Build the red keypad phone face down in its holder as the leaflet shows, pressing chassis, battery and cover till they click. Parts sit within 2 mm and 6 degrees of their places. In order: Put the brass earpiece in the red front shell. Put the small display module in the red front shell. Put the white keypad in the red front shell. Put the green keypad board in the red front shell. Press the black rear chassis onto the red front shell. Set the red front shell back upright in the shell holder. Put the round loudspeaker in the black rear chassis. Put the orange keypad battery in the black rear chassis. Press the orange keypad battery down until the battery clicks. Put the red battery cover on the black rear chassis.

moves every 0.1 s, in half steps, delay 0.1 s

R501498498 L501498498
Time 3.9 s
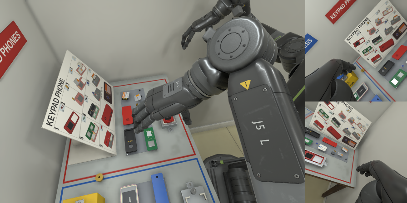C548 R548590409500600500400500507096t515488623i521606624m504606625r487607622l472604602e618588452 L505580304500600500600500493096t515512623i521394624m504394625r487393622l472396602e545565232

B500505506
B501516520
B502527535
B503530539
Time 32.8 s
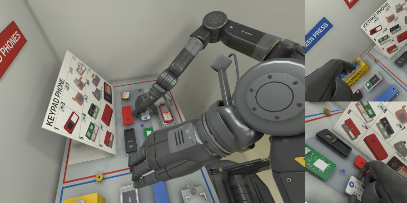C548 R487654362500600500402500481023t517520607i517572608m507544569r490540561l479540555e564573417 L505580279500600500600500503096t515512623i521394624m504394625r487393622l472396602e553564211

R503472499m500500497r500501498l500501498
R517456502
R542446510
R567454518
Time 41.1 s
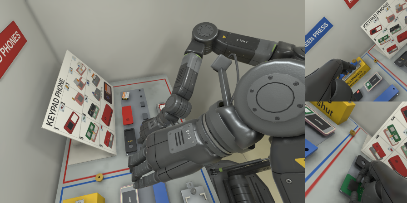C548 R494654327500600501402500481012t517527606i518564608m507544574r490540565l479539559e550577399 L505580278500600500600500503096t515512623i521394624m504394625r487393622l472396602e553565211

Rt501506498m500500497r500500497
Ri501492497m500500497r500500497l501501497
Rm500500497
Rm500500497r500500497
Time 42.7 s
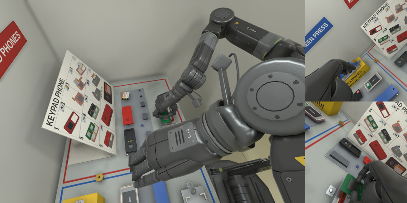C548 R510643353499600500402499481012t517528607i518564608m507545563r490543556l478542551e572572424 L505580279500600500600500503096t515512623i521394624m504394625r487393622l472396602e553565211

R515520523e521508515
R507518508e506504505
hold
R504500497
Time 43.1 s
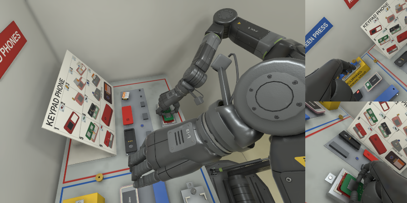C548 R514648359500600500402500481012t517528607i518564608m507545563r490543556l478542551e578574428 L505580279500600500600500503096t515512623i521394624m504394625r487393622l472396602e553564211

R504496497500500500500
hold
R501498498
R497500496498498499500
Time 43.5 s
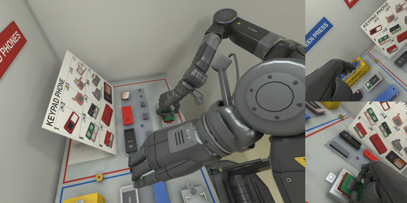C548 R514648359500600500402500481012t517528607i518564608m507545563r490543556l478542551e578574428 L505580279500600500600500503096t515512623i521394624m504394625r487393622l472396602e553565211

R498504495
R502506496
hold
R501500498
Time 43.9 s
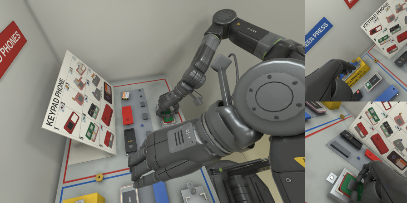C548 R514649359500600499402500480012t517528607i518564608m507545563r490543556l478542551e578575428 L505580279500600500600500503096t515512623i521394624m504394625r487393622l472396602e553565211

R501498498
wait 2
R503498499t500503499i501496499
R503500499t501500500i500499500
Rt500499500i500501500
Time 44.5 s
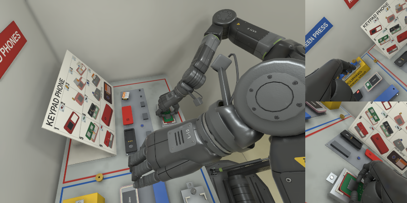C548 R514650359500600499402500480012t517528607i518564608m507545563r490543556l478542551e578575427 L505580279500600500600500503096t515512623i521394624m504394625r487393622l472396602e553565211

Rt500498500i500502500
Rt499497500i499503500
Rt499498500i499503500m500499504r500498504l500499503
Rm500498507r500499503
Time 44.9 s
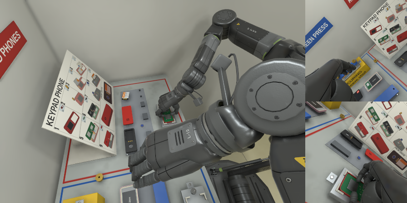C548 R514650359500600499402500480015t517525607i517566608m507545563r490543556l478542551e578575427 L505580279500600500600500503096t515512623i521394624m504394625r487393622l472396602e553565211

Ri500501499m500499507r500499503
Rt500501499m500500506r500497504l501499505
Rm500500504r500497504
Rm500500503r500498504l500500503
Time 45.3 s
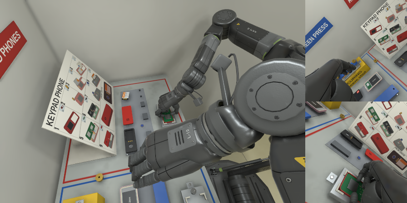C548 R514650359500600499402500480015t517525607i517568608m507543571r490540561l478540555e578575427 L505580279500600500600500503096t515512623i521394624m504394625r487393622l472396602e553565211

R502498496l500500502
Rm500500501r500500502
hold
hold
R501480498t499494500i499506500r500501501l500499501
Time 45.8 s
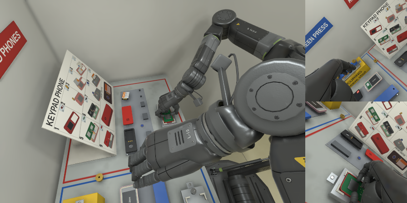C548 R514650359500600499402500480014t517526606i517568607m507543574r490539564l478540558e578575427 L505580279500600500600500503096t515512623i521394624m504394625r487393622l472396602e553565211

R495464493t499489502i499511501r500501501
R471464474r500501501
R444472456i499506501e442476455
R423484443l501500500e428476439
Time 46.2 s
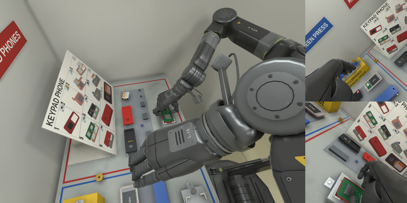C548 R511645357500600499402500480028t516517608i516577608m507543574r490540565l478539559e575573426 L505580279500600500600500503096t515512623i521394624m504394625r487393622l472396602e553565211

R415492437
R414496434
R418498436501502503500
R421498440
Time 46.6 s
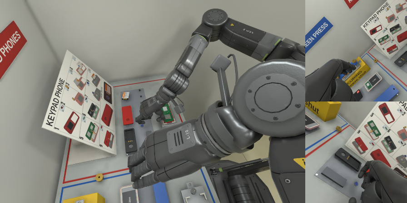C548 R492643344501600500402501480031t516515608i516579609m507543574r490540566l479539559e559569411 L505580278500600500600500504096t515512623i521394624m504394625r487393622l472396602e553564211

R428504443
R438512453
R456522467
R474526480
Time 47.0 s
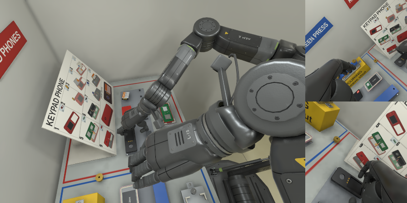C548 R477644332500600500402500481031t516515608i516579609m507543574r490540566l479539559e548572395 L505580278500600500600500503096t515512623i521394624m504394625r487393622l472396602e553564211

R490524493
R498512499
hold
hold
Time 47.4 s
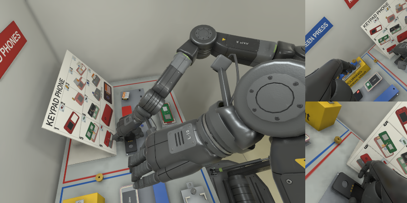C548 R472649329500600500402500481031t516515608i516579609m507543574r490540566l479539559e546575390 L505580278500600500600500503096t515512623i521394624m504394625r487393622l472396602e553564211

hold
R502506501
R502514501
R504518502
R504514502
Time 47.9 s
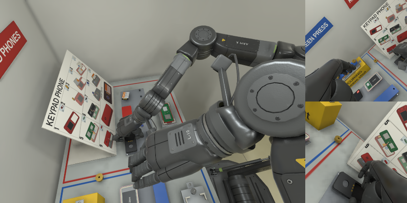C548 R472650329500600500402500481031t516515608i516579609m507543574r490540566l479539559e546576390 L505580278500600500600500503096t515512623i521394624m504394625r487393622l472396602e553564211

R504508502
hold
hold
hold
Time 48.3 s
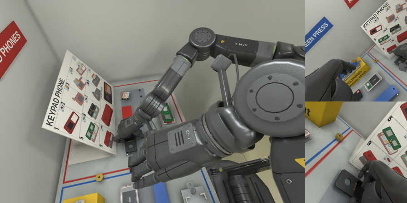C548 R472653329500600500402500481031t516515608i516579609m507543574r490540566l479539559e546578390 L505580278500600500600500503096t515512623i521394624m504394625r487393622l472396602e553564211

Rt501504498i501495499
hold
Rt500504499
Rt500505500i501495500
Ri501495500
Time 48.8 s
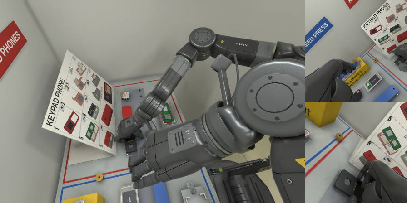C548 R472653329500600500402500481025t517519607i517574608m507543574r490540566l479539559e546578390 L505580278500600500600500503096t515512623i521394624m504394625r487393622l472396602e553564211

Rt500500499i500499499
Rt500503499i500497498m500500499r500500499l500500499
R502498501501500498500t500504498i500495497m500500497r500500497l500500497
Rt500505499l501500497
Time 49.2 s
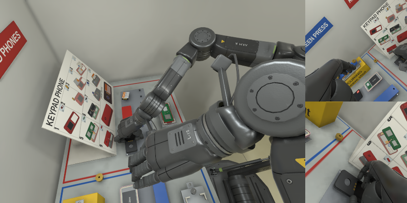C548 R472653329500600500402500481025t517519607i517574607m507543573r490540565l479539559e546578390 L505580278500600500600500503096t515512623i521394624m504394625r487393622l472396602e553564211

Rt500506499i501494499m500500497r500500497
Rm500500497r500500497l501501497
Rm500500497
Ri501494498m500500497r500500497
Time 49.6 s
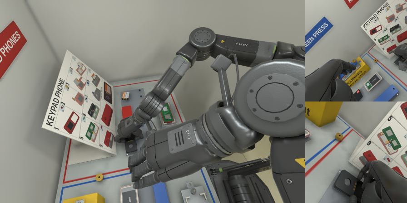C548 R472653329500600500402500481024t517519607i517574608m507543570r490540562l479539556e546577390 L505580278500600500600500503096t515512623i521394624m504394625r487393622l472396602e553564211

R503490499t500506498m500500497r500500497l500500498
R503472499
R516456513m500500497r500501498l500500498
R538450531e526462547
